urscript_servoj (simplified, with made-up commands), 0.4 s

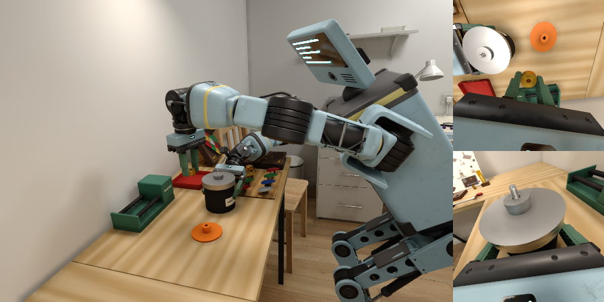R joints 108 -4 -84 63 -66 26 -45, 569 262 51, 9 93 -35, 100 -10 0, 103. L joints -27 140 65 66 112 -94 1, 619 359 174, 0 -1 -100, 36 93 -1, 30. Torso joints 294. Base. Camera 264 1026 479, 32 -89 -32, -95 -31 -6
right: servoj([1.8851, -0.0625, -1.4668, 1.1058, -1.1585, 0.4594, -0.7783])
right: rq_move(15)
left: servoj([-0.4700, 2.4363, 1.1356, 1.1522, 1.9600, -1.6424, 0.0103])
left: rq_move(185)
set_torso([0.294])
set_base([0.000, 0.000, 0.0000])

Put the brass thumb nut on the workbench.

right: servoj([1.8838, -0.0640, -1.4642, 1.1013, -1.1566, 0.4617, -0.7817])
right: rq_move(18)
left: servoj([-0.5901, 2.4579, 1.1328, 0.9265, 1.9201, -1.6010, -0.4717])
left: rq_move(255)
